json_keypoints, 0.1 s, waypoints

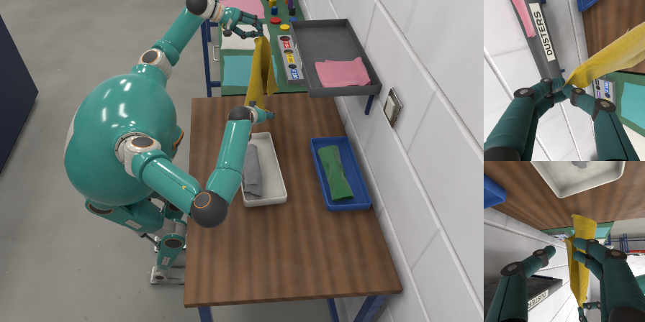R 465 -25 186, 33 75 -57, -93 35 -8, 26, tips 0 -22 145, 12 21 146, -12 21 147. L 476 195 366, 88 -1 -48, -45 31 -84, 0, tips 0 6 144, 12 -7 146, -12 -4 145. Base. Camera 344 -1033 1045, 4 68 -74, 100 -6 -1
{"right": {"points": [425.0, -115.5, 254.0, 486.1, -33.2, 187.5, 443.1, -17.1, 183.9], "thumb": [0.0, -22.3, 145.5], "index": [11.5, 20.8, 146.5], "middle": [-11.5, 20.7, 146.5]}, "left": {"points": [371.0, 195.3, 423.3, 471.8, 197.7, 357.6, 480.9, 191.5, 374.3], "thumb": [0.0, 5.7, 143.6], "index": [11.5, -7.1, 146.0], "middle": [-11.5, -4.1, 144.8]}, "base": [0.0, 0.0, 0.000]}

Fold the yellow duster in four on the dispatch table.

{"right": {"points": [425.7, -112.3, 247.2, 480.0, -17.3, 193.0, 436.5, -3.8, 192.2], "thumb": [0.0, -21.3, 145.4], "index": [11.5, 21.3, 146.6], "middle": [-11.5, 21.4, 146.6]}, "left": {"points": [363.6, 182.0, 468.7, 472.4, 184.9, 417.1, 478.9, 176.9, 434.2], "thumb": [0.0, 2.5, 142.5], "index": [11.5, -2.7, 144.4], "middle": [-11.5, -2.2, 144.0]}, "base": [0.2, 0.0, 0.000]}
